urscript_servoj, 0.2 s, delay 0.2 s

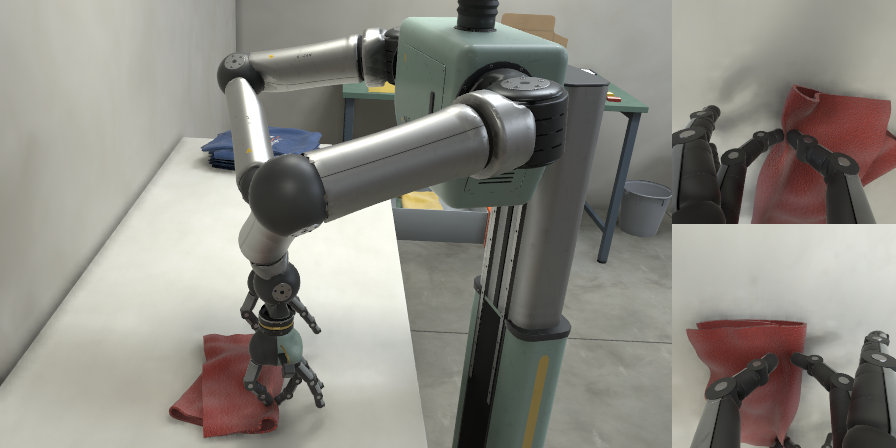R joints 82 24 -124 113 -58 -24 -4, 374 -114 851, 5 -1 -100, -100 0 -5, 13, tips 0 -16 144, 23 93 137, 0 15 145, -23 97 134. L joints 83 17 -127 105 -54 -17 -4, 390 86 834, 1 1 -100, 100 1 1, 0, tips 0 12 143, 23 -78 145, 0 -6 145, -23 -87 142. Torso joints 859. Base. Camera 548 1070 1625, -23 -88 -41, -97 23 5
servoj([1.4246, 0.4166, -2.1628, 1.9771, -1.0071, -0.4253, -0.0736]) # right
rq_move(229) # right
set_thumb([0.000, -0.016, 0.144]) # right
set_index([0.023, 0.093, 0.137]) # right
set_middle([0.000, 0.015, 0.145]) # right
set_ring([-0.023, 0.097, 0.134]) # right
servoj([1.4472, 0.2904, -2.2174, 1.8368, -0.9390, -0.2948, -0.0623]) # left
rq_move(254) # left
set_thumb([0.000, 0.012, 0.143]) # left
set_index([0.023, -0.078, 0.145]) # left
set_middle([0.000, -0.006, 0.145]) # left
set_ring([-0.023, -0.087, 0.142]) # left
set_torso([0.859])
set_base([0.000, 0.000, 0.0000])

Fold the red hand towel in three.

servoj([1.4258, 0.4375, -2.1689, 1.9903, -1.0007, -0.4329, -0.0853]) # right
rq_move(208) # right
set_thumb([0.000, -0.022, 0.145]) # right
set_index([0.023, 0.103, 0.129]) # right
set_middle([0.000, 0.020, 0.147]) # right
set_ring([-0.023, 0.103, 0.129]) # right
rq_move(255) # left
set_thumb([0.000, -0.011, 0.131]) # left
set_middle([0.000, 0.028, 0.121]) # left
set_ring([-0.023, -0.089, 0.140]) # left
